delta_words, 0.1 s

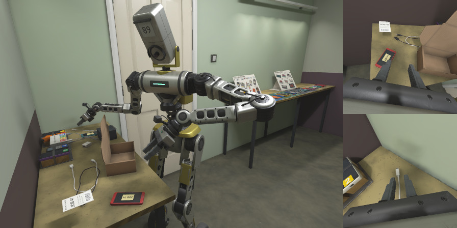R -727 467 1365, -78 62 8, 11 0 99, 23. L -112 368 673, -75 64 -17, -22 0 98, 46. Base. Camera 523, -1 29 96, 100 3 0

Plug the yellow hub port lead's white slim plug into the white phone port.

R left 24 down 19 near 2 tipaway 0 L right 0 B500500500
